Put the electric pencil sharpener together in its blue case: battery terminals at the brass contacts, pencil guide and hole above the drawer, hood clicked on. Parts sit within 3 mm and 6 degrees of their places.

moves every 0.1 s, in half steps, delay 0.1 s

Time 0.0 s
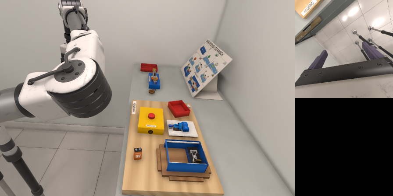C534 R442582399501600500465501406110e474544317

hold
B500502500
B501507500
B503515500
B505522500
B506529500
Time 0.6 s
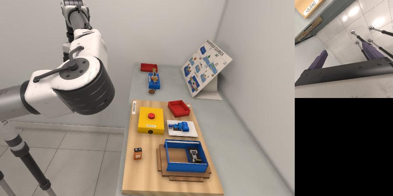C534 R444582402501600501465501406110e476544319

B507534500
B508538500
B508540500
B509541500
B509540500
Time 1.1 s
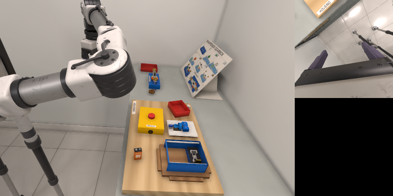C534 R455582419501600500465501406110e485544335

B508538500
B507535500
B506531499
B505526499
B504519500
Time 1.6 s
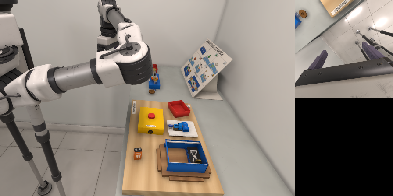C534 R465582435501600500465500406110e496544351

B503512501
hold
hold
hold
hold
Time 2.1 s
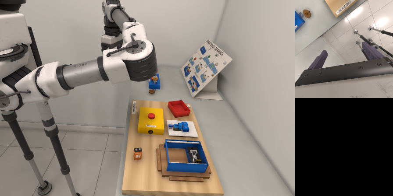C534 R467582439501600500465501406110e499544356

hold
R505504489499498502500
R511508474500496504491
R521514453501492509500e502504436
R531518435502488512483e499504413
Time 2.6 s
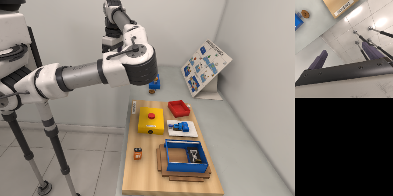C534 R469583435498600501467500406110e499546353

R538522416500486515500e499528396
R542526407501484518491e493540394
R544530403501484518500e484536390
R544528401501484518492e472516389
R544528401501482518500e467518400
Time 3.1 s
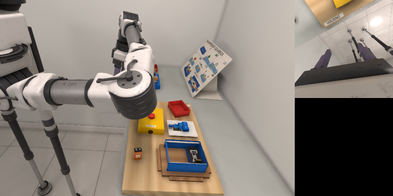C534 R479590412484599501480497402077e498552327

R544528401500482517491e462508407
R546528402499484519500e457492415
R547526400501484520492e454486423
R545528400501482518500e454484434
R545528400501482518491e457482446
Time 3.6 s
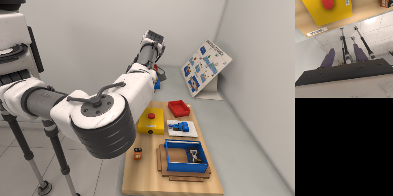C534 R492597386468595498496497400059e488553303

R544528401500482517500e463478459
R546528402500482517492e470482468
R547528400500482517500e473476476
R544526401500484515493e479482483
R541524409501486513500e486480492
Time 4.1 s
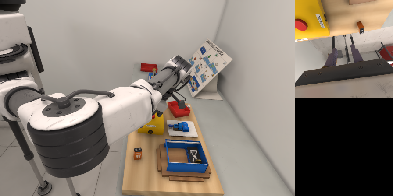C534 R504605360454588492513498401036e478548292

R535520424501486513500e494490498
R527514444501490509500
R517510464498492506500
R509506482
R502502496500498500497
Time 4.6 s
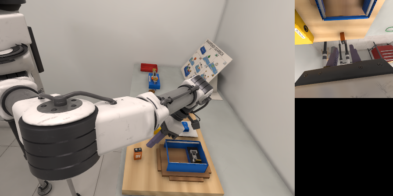C534 R511609344447584488522500402035e476547290

R500500500500500500497
hold
hold
hold
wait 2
R499510502e499492502
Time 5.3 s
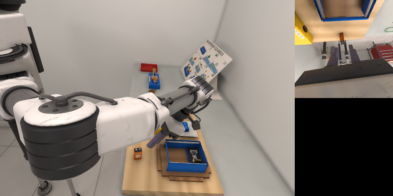C534 R511609344447584488522500402032e477548290

R497524503501500498500e500488504
R493540506499500497500e501488507
R490550504e505504504
R487552501e503516497
R486546498
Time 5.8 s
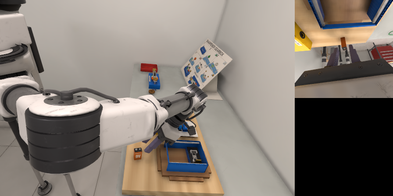C534 R510618345447584487522499402032e477546291

R488534497
R492522499
hold
hold
R501500498
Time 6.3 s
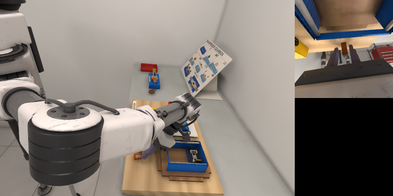C534 R507624345447584487522499402032e477550290

R500500500500500500468
R500500500
hold
hold
hold
hold
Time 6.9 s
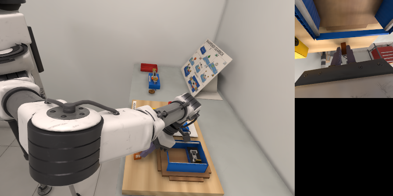C534 R507624345447584487522499402016e477550290

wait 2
R500492500
R500480500
R504466500504496495500
R512460498509492493500
R518460499518486488500e478482485
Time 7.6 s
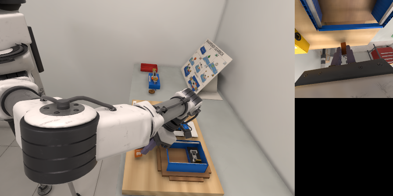C534 R508619345450586488524501403016e476548289

R524466499523482481500
R529470499526480478500
R528470501528478479500
R528472501528478479500
R528472501525478480500
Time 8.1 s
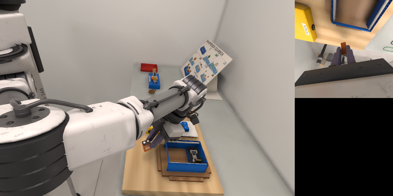C534 R515610345466594500542516411016e469547283

R530474499525480480500e475512477
R532476500526480478500e475516477
R532482500526478478500e479524478
R532486500528478479500e480532479
R535488499528478479500
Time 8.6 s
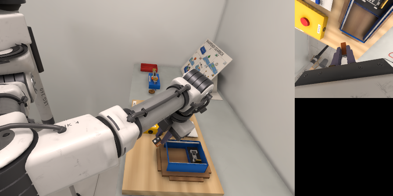C534 R523604345482597518562525426016e463551277

R535490499526480478500
R537494500526480478500
R537496500526480478500
R537500500528478479500
R537502500528478479500e496550494
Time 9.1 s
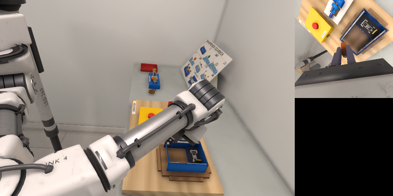C534 R532602344494592539580528446016e460563273

R539502501526480478500
R538504498526480478500
R538506498526478478500
R538506498525478480500
R537506500525480480500
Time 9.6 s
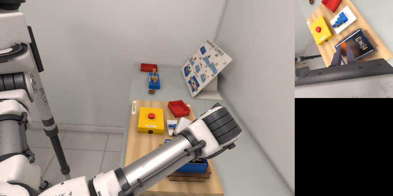C534 R542604344501580560593521470016e460577273

R538506498528480479500e513548516
R538506498528480479500e516544519
R538506498526480478500e521540524
R533506498524482479500e523534524
R529504499520484482500e523528524
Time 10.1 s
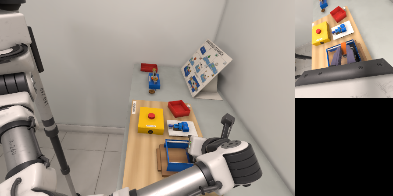C534 R552605343501563578599508492016e464589278

R522502498515488489500e518518520
R516502498509492493500e514508514
R507502499504496495500e507500505
hold
hold
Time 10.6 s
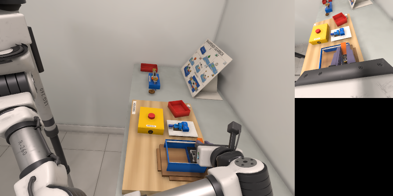C534 R556606343499555584600500501016e468593283

hold
hold
R495512502501500492500
R492524503500500483500
R493534501500500478500
R496536498499500480500
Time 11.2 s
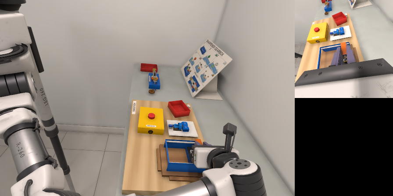C534 R555608343502555584600494501016e466596282

R497532497501500487500
R498524495500500494500
R500518496
R501512498
R498508499
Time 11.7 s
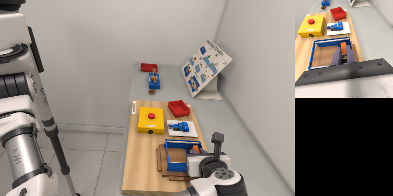C534 R554616342508554584599484501016e461602281

R496504500
R493500501
hold
R500502500500500506500
R502502501500500515500
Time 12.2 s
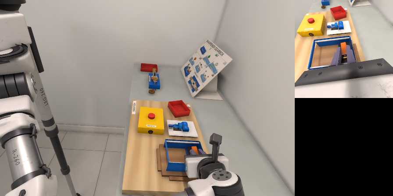C534 R554617342508554584599484501016e460603281

R504504502501500520500e521480506
R504506502501500520500
R504506500498500514500
R504504502500500511500
R504502502500500506500
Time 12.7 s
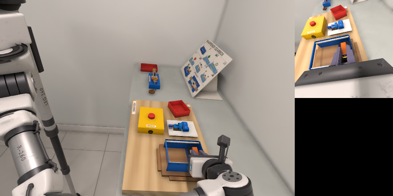C534 R555618343500555584600498501016e465599283

hold
hold
hold
R500502500500500500510
R500502500500500500504
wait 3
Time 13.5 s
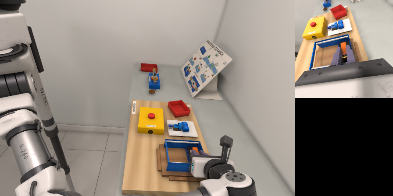C534 R555618343499555584600501501020e466599284

hold
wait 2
R500484500
R500466500
R502442501e505472493
R500426504499504502504e507458488
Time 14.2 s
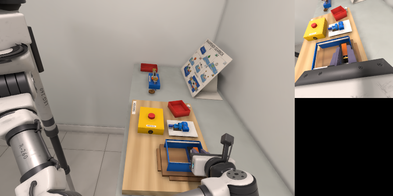C534 R555615343499555584600501501020e467598283

R500436517493514508500e500460485
R501462529486524514508e493466484
R503488536483530515500
R502504533482532517510
R500512532484532517500
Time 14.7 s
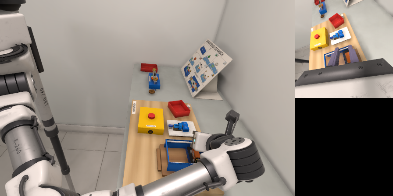C534 R555602348506562578599508486028e466588280

R502512531484532517503
R502512531482532517500
R501512530482532517504e509456499
R499514530482532517500e514452503
R499512528482532517503e517448507
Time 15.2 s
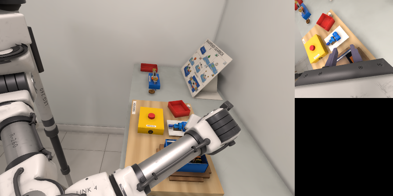C534 R556606356517575564588518456040e467580278

R499512528482532517500
R499512528482532517503
R497512529482530518500
R498512527482532518504
R498510527482532517500
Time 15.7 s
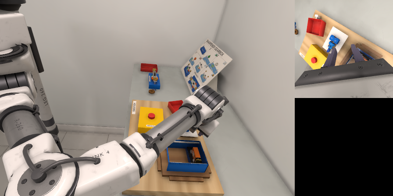C534 R555609364520587545568521430046e472568282

R497510529482532517503e532454537
R497510529482532517500e536452545
R497512529482532517504e538460550
R497512529482532517500e535466551
R497510529482532518504
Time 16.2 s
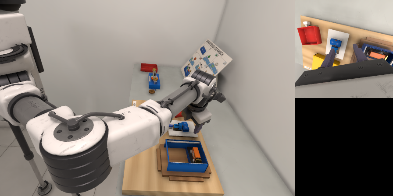C534 R555612372516595525541516410057e481556293

R494510530482530518500
R494510530482530517503
R496510531483530515500
R497508529484528513500
R497506523489520511500
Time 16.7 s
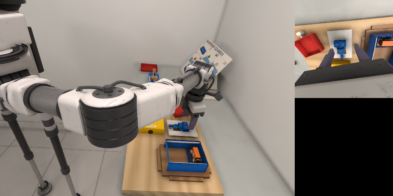C534 R553614380506600506513506401064e490551308

R496504516493514508500
hold
hold
hold
hold
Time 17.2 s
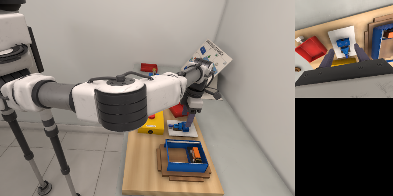C534 R553615383500600500501500400064e493550315

hold
R502514501e501500503
R504526502500502500500e503506503
R504540502e504516502
R502548501e504522500
R500542500
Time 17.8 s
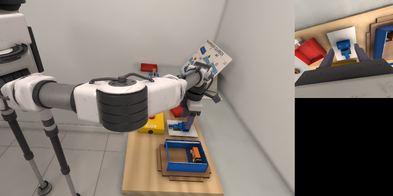C534 R553620383501600500500500400064e494552315

R502526501
R500512500
R500504500
hold
R500500500500500500460
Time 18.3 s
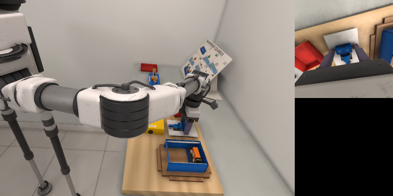C534 R553627383500600500500500400064e495555315

R500500500500500500460
R500500500500500500460
hold
R500500500500500500460
R500500500500500500490
R500500500500500500490
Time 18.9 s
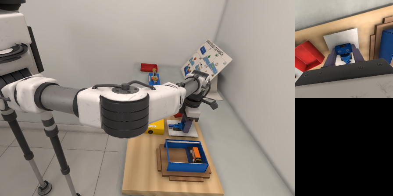C534 R553627383500600500500500400046e495555315

R500500500500500500490
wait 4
R500490500
R501480498
R500462496
R499448487
R498438458e479464472
R497438428e466462452
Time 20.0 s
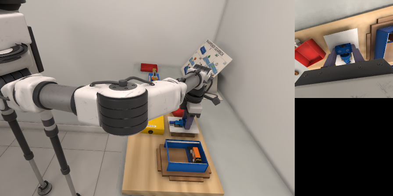C534 R553619382501600500500500400046e494552314

R497448406e459470440
R496466399e459482440
R497488406e463494446
R496506420e471504456
R497512445e477506467
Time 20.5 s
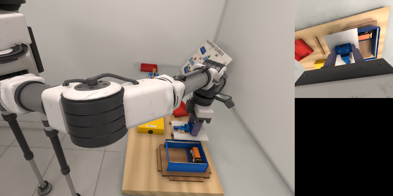C534 R553608360501600500500500400046e484546300

R497510464
R500506483
R500502494
hold
hold
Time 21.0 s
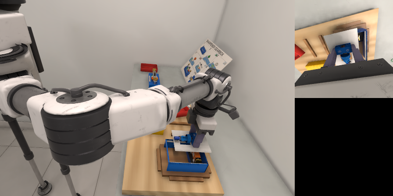C534 R552610351500600500500500400046e481547295

hold
R493502491504500502500
R482506480507500505500
R475510471508502507500
R473514470510500508500
R481516477507500505500
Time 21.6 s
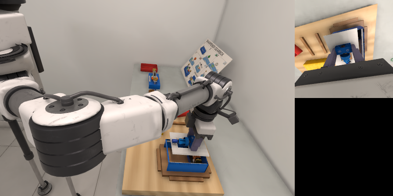C534 R549612347498600503500503400046e478549291

R493516486
R502512494e500500500
R507506494
R507502494
R505502493498500499500
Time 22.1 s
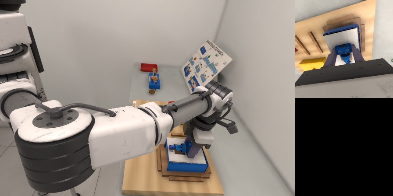C534 R548615344496600506500506400046e476551288

R503506497495500496500
R503508499493500495500
R500508500493502495500
R500508500495502496500
R499506502
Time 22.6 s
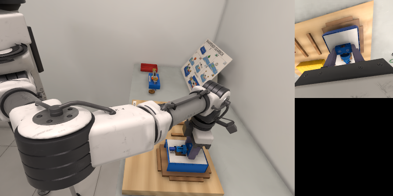C534 R548616343499600502500502400046e476550288

R499504502498500499500
R499504502
hold
hold
R499504502502500501511
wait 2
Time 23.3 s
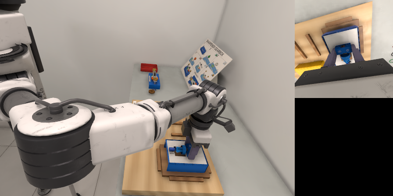C534 R548616343500600500500500400046e476549289

hold
hold
hold
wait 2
R500490500
R500478500
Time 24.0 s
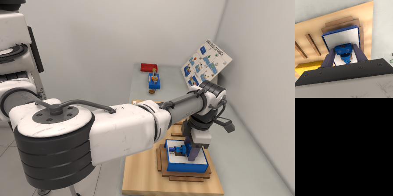C534 R548616343500600500500500400057e476550288

R500458500e496474505
R502446505500500500497
R508446533500496500500
R514456566500492500496
R518478594499488502500e547490560
